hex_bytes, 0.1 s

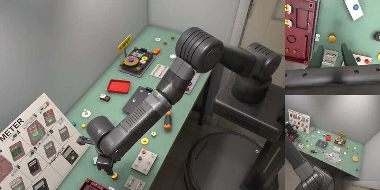R -154 856 445, 0 100 0, 16 0 99, 39. Base. Camera 947, -4 73 68, 100 5 0

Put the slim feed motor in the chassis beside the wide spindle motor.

8047FC855800800800A46800800800
